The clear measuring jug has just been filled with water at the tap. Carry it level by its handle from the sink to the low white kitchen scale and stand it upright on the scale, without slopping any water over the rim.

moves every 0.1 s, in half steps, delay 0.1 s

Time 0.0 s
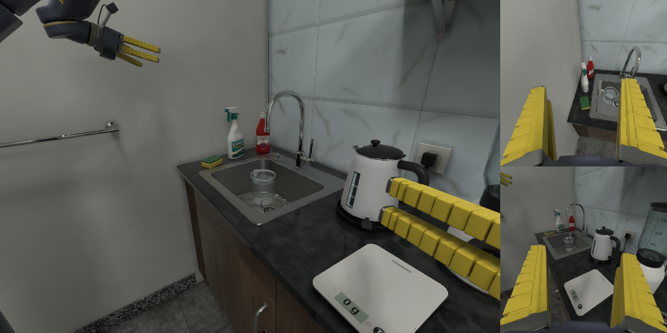C522 R549525299501507600600508499110e491546180 L414482467566536566572496431110e443412404

hold
L503502503503502503500
L509504508506508508494
L519510516514518517500
L528516526525528526491
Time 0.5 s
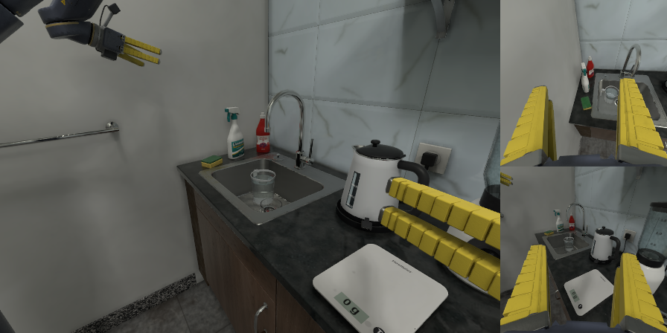C522 R549525299501507600600508499110e491546180 L415482468567536565569501428104e444413404

L536522533533534533500
L541524533537538537493
L543528532539540537500e534566518
L544528531541542536493e531568518
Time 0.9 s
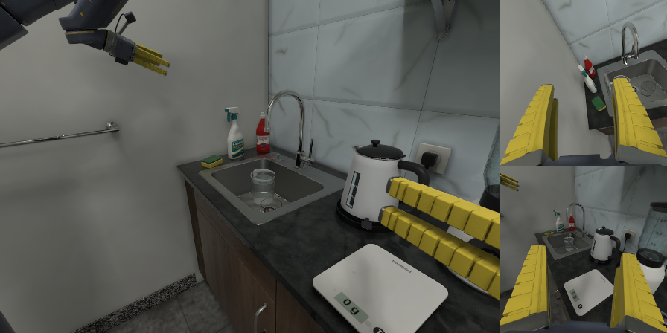C522 R549525299501507600600508499110e491546180 L423487474573539556545534417092e448423408

L545532528543542535500e529566515
L545532525544542533494e527564511
L548534522544542531500e526566509
L548534520546542529492e525566505
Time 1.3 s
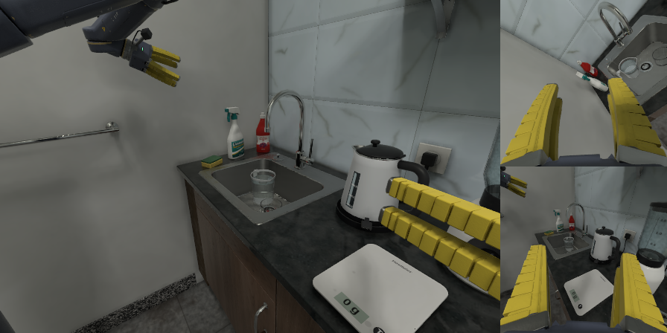C522 R549525299501507600600508499110e491546180 L433493480578543545506566425080e455437411

L547536515546542527500e525566502
L549538511546542527492
L550542510548542525500
L550542507549542524492
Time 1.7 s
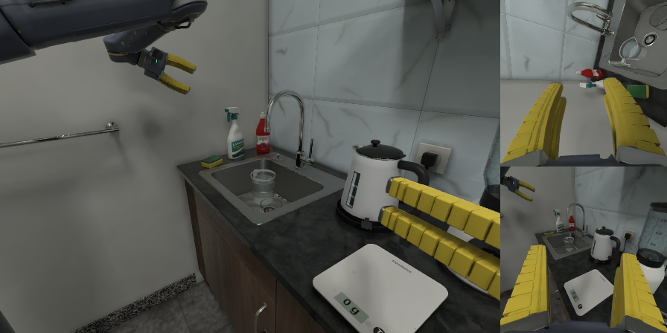C522 R549525299501507600600508499110e491546180 L443501483582546534471584455067e460451412

L551546501548542522500e519560492
L553548497549544521492e517550489
L554550493550544518500
L555552490550544518491
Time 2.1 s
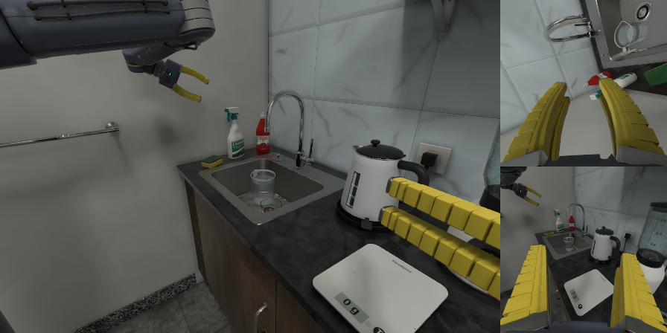C522 R549525299501507600600508499110e491546180 L454511484584549525450586499053e464464410

L556554486550544516500
L557556481551544514491
L556560479550544513500
L556562479550544513491
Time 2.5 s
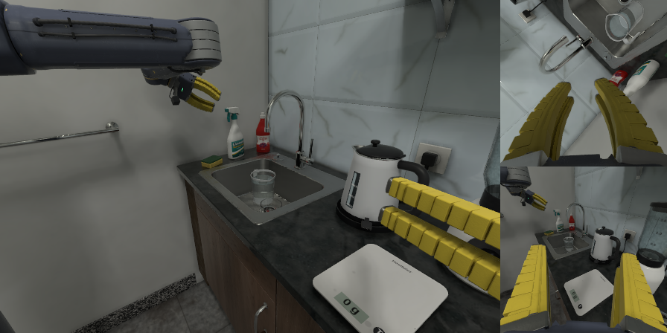C522 R549525299501507600600508499110e491546180 L464521481584551517447574540039e469479405

L551562480552544511500
L548562483552544511492
L545562485552544511500
L541562489553544513500
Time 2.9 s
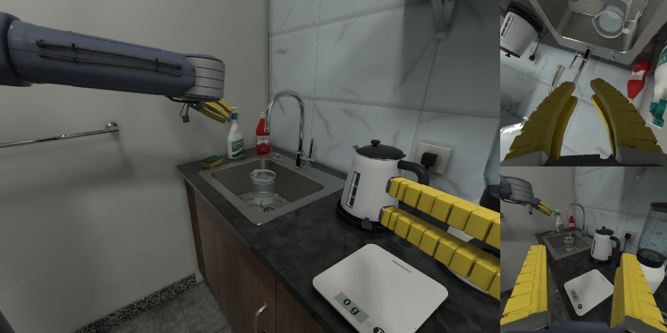C522 R549525299501507600600508499110e491546180 L475534477583554509461547579026e471498398

L536562493553542513500e475614474
L534562497551542514500
L531564500550544516500
L528562502550544516500
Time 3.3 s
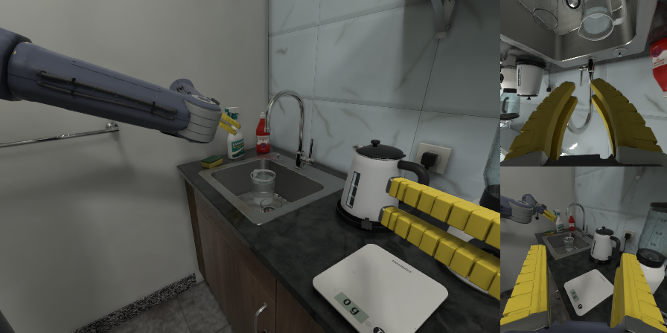C522 R549525299501507600600508499110e491546180 L484547475579561504487510599026e466521392

L524564503550544516500
L521562506550544516500
L519562510547546518500
L517562514545546519500
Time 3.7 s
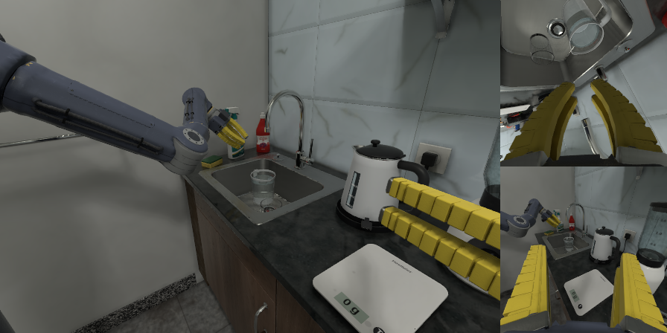C522 R549525299501507600600508499110e491546180 L490562476571571502526472592026e455541391

L513562515545548519500
L511562517544548521500
L510560521542548525500
L507560523540548526500
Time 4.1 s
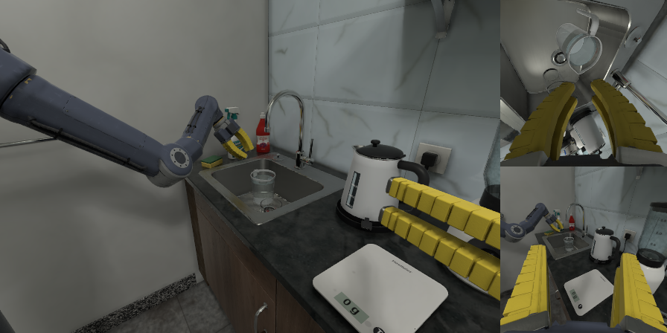C522 R549525299501507600600508499110e491546180 L493574478561579502557455569026e441552396

L504558523538548526500
L502556524533544524500e463506534
L502542521525534521500
L500526516517524514500
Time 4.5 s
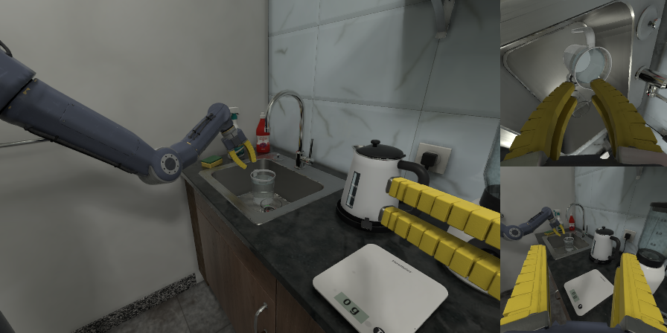C522 R549525299501507600600508499110e491546180 L494587482546589505584455532026e431556403

L499512511511512507500
hold
hold
L500498500500500500500
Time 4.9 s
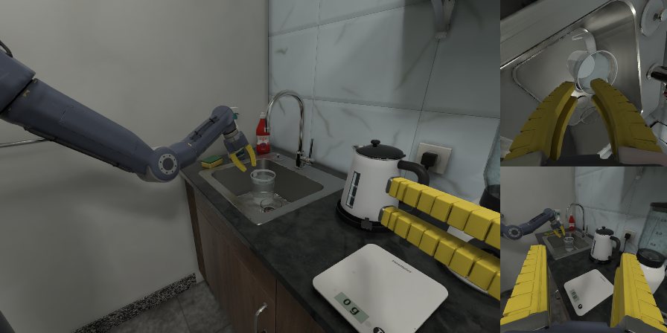C522 R549525299501507600600508499110e491546180 L494591484540591508589459518026e429556406

hold
hold
L501506502
L503516500
L506534500
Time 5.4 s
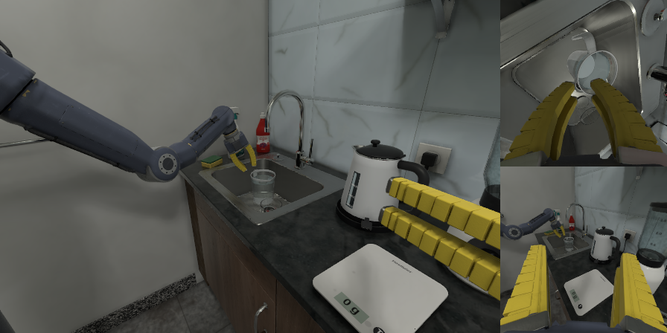C522 R549525299501507600600508499110e491546180 L494592484540591508590459518026e429556406

L510552499
L511558501
L513552502
L513540502
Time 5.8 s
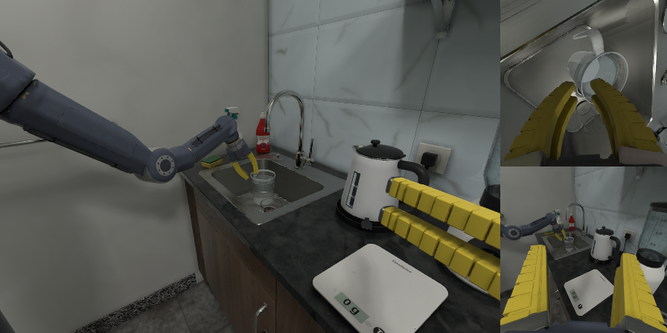C522 R549525299501507600600508499110e491546180 L496601484540591507590460518026e427556407

L513532502
L507520502
hold
hold
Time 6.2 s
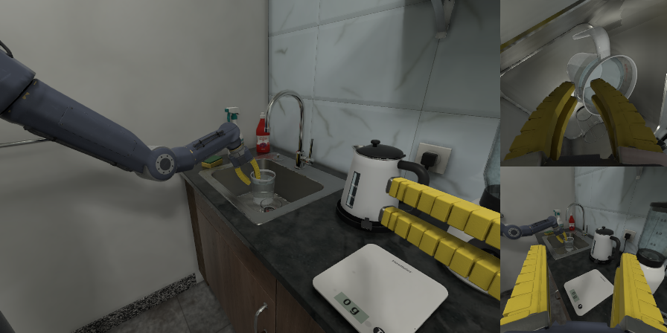C522 R549525299501507600600508499110e491546180 L498608485540591507590460518026e426555409

L502498499500500500474
L502500499
hold
hold
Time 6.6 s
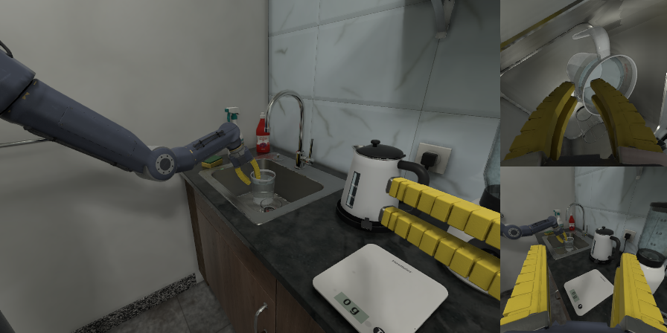C522 R549525299501507600600508499110e491546180 L499608484540591507590460518026e426556409

hold
hold
hold
hold
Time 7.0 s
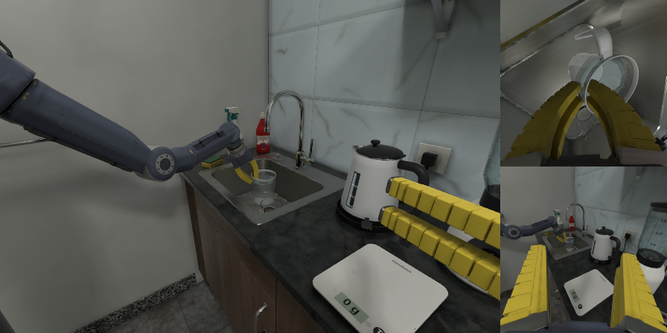C522 R549525299501507600600508499110e491546180 L498608485540591508590460518004e426556409

hold
L502500499502498499500
L502498496502494499500
L505498490500486500500
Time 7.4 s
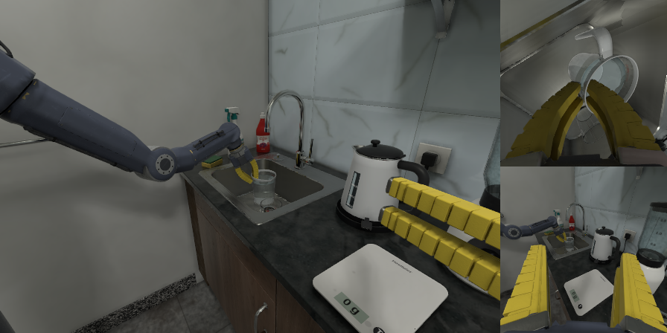C522 R549525299501507600600508499110e491546180 L499608484539592508589460519003e426556409

L508498485500478500500
L510498481500472497500
L510498478500466497500
L512496477502464499500e521516451
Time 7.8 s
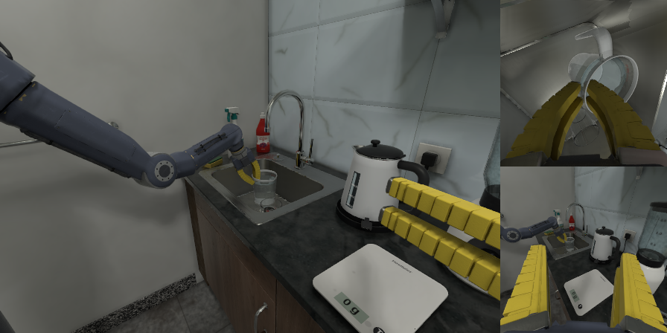C522 R549525299501507600600508499110e491546180 L500608481538591515585460534003e427559403

L515498477500462500500
L516498476500464500500
L518496477502464499500
L518498477502464499500
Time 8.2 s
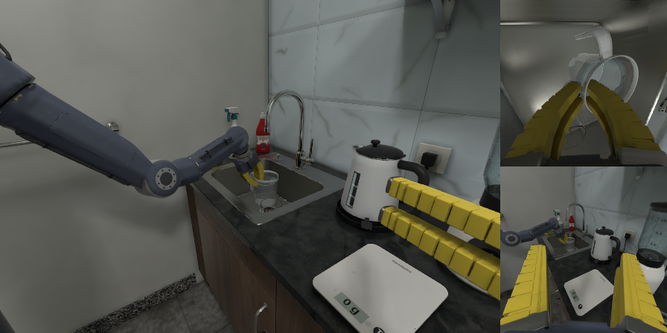C522 R549525299501507600600508499110e491546180 L503608476532592524573460556003e432561394

L519498479502462499500
L517498480500466500500
L517500483500470500500
L512500487499476498500
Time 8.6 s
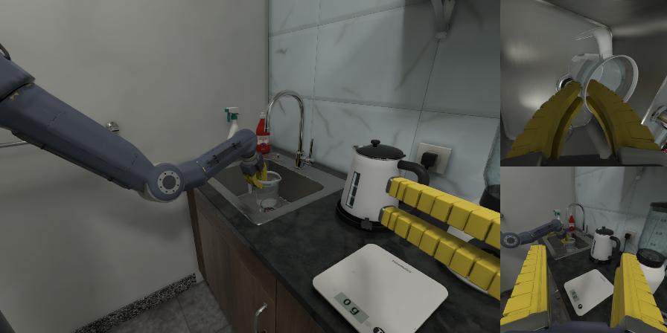C522 R549525299501507600600508499110e491546180 L507608472524592532556460573003e437561387

L508500491502484499518
L505500496502492499500
hold
hold
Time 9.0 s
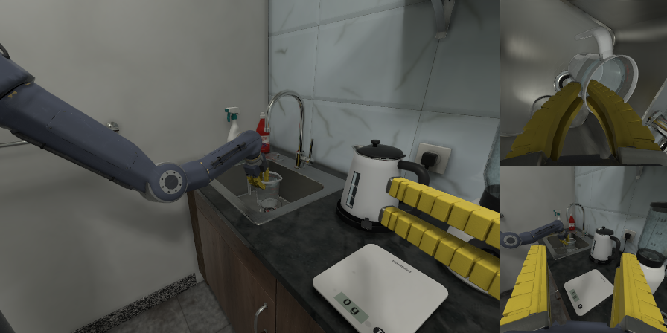C522 R549525299501507600600508499110e491546180 L508608471521591535548459578003e440560385

hold
hold
hold
hold
